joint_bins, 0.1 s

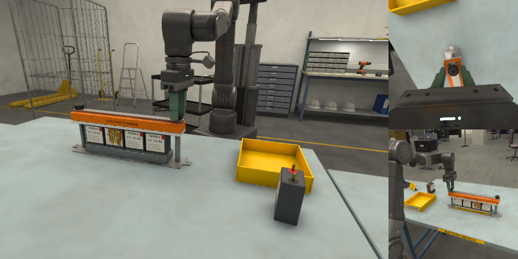R joints -24 35 64 0 81 98, 594 163 154, 0 0 -100, 96 28 0, 37. Torso joints 375. Base. Camera 1039 566 321, -75 -58 -33, -62 78 3

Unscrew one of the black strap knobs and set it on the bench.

128 128 127 128 129 171 86 128 128 128 128
